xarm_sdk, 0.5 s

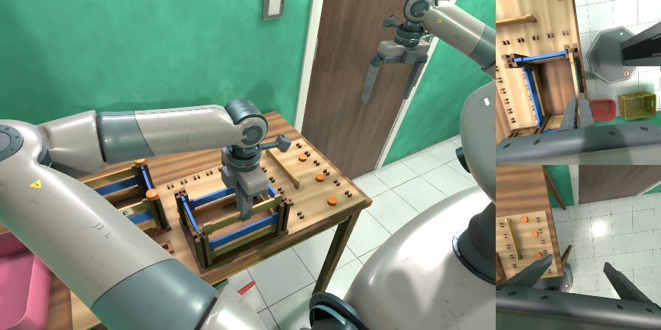R 506 -499 264, 0 0 -100, -37 -93 0, 128. L 420 79 163, 0 0 -100, -100 9 0, 6. Camera 61 303 713, 62 -40 -68, -54 -84 1
right.set_servo_cartesian([506.3, -499.3, 264.1, -180.0, 0.2, -21.5])
right.set_gripper_position(850)
left.set_servo_cartesian([420.2, 79.3, 162.5, 179.8, -0.1, -95.2])
left.set_gripper_position(39)

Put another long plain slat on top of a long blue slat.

right.set_servo_cartesian([506.4, -499.1, 264.2, -180.0, 0.1, -21.5])
left.set_servo_cartesian([419.7, 80.1, 132.0, 179.9, -0.1, -95.2])
left.set_gripper_position(1)
